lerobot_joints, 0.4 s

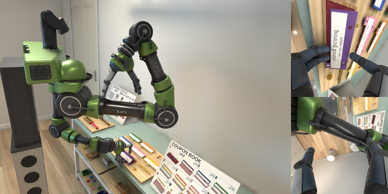R joints 29 78 129 20 115 -14, 233 -344 1450, 0 0 -100, 100 0 0, 126, tips 0 -75 146, 12 74 147, -12 74 147. L joints -54 -11 103 -68 -65 -99, 438 -10 841, 52 4 -85, 84 17 52, 45, tips 0 32 130, 12 -30 131, -12 -30 131. Torso joints 651. Base. Camera -65 -999 1707, 50 79 -35, 86 -51 6
{"right_j1.pos": 28.8, "right_j2.pos": 78.0, "right_j3.pos": 129.2, "right_j4.pos": 20.0, "right_j5.pos": 115.0, "right_j6.pos": -14.0, "right_grip.pos": 100, "right_thumb_x.pos": 0.0, "right_thumb_y.pos": -74.8, "right_thumb_z.pos": 145.6, "right_index_x.pos": 11.5, "right_index_y.pos": 73.6, "right_index_z.pos": 146.7, "right_middle_x.pos": -11.5, "right_middle_y.pos": 73.6, "right_middle_z.pos": 146.7, "left_j1.pos": -54.2, "left_j2.pos": -10.9, "left_j3.pos": 103.4, "left_j4.pos": -68.2, "left_j5.pos": -65.0, "left_j6.pos": -98.7, "left_grip.pos": 35, "left_thumb_x.pos": 0.0, "left_thumb_y.pos": 31.5, "left_thumb_z.pos": 129.5, "left_index_x.pos": 11.5, "left_index_y.pos": -30.2, "left_index_z.pos": 130.5, "left_middle_x.pos": -11.5, "left_middle_y.pos": -30.1, "left_middle_z.pos": 130.5, "t1.pos": 650.7, "forward.pos": 0.0, "left.pos": 0.0, "turn_left.pos": 0.0}

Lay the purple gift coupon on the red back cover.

{"right_j1.pos": 28.7, "right_j2.pos": 78.0, "right_j3.pos": 129.2, "right_j4.pos": 20.0, "right_j5.pos": 115.0, "right_j6.pos": -14.0, "right_grip.pos": 100, "right_thumb_x.pos": 0.0, "right_thumb_y.pos": -74.8, "right_thumb_z.pos": 145.6, "right_index_x.pos": 11.5, "right_index_y.pos": 73.6, "right_index_z.pos": 146.8, "right_middle_x.pos": -11.5, "right_middle_y.pos": 73.6, "right_middle_z.pos": 146.8, "left_j1.pos": -54.1, "left_j2.pos": -10.9, "left_j3.pos": 103.3, "left_j4.pos": -68.3, "left_j5.pos": -64.9, "left_j6.pos": -98.6, "left_grip.pos": 27, "left_thumb_x.pos": 0.0, "left_thumb_y.pos": 26.5, "left_thumb_z.pos": 129.5, "left_index_x.pos": 11.5, "left_index_y.pos": -25.1, "left_index_z.pos": 130.5, "left_middle_x.pos": -11.5, "left_middle_y.pos": -25.1, "left_middle_z.pos": 130.5, "t1.pos": 650.7, "forward.pos": 0.0, "left.pos": -0.1, "turn_left.pos": 0.0}
